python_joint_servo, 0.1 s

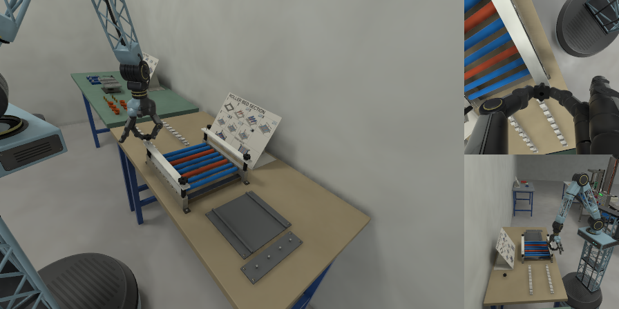R joints 22 27 14 136 -31 18 -111, 505 -88 1019, 3 -5 -100, -65 76 -6, 24, tips 0 -25 175, 30 103 173, 0 23 177, -30 94 176. Torso joints 650. Base. Camera -107 -816 1519, 76 37 -53, 49 -87 10
arm.servo_j([0.383, 0.465, 0.245, 2.373, -0.533, 0.313, -1.934])
arm.gripper.move(0.024)
arm.move_thumb(0.000, -0.025, 0.175)
arm.move_index(0.030, 0.103, 0.173)
arm.move_middle(0.000, 0.023, 0.177)
arm.move_ring(-0.030, 0.094, 0.176)
torso.move(0.650)
base.move(0.000, 0.000, 0.000)

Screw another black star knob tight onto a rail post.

arm.servo_j([0.372, 0.477, 0.233, 2.370, -0.541, 0.303, -1.925])
arm.gripper.move(0.009)
arm.move_thumb(0.000, -0.003, 0.166)
arm.move_index(0.030, 0.108, 0.170)
arm.move_middle(0.000, -0.013, 0.161)
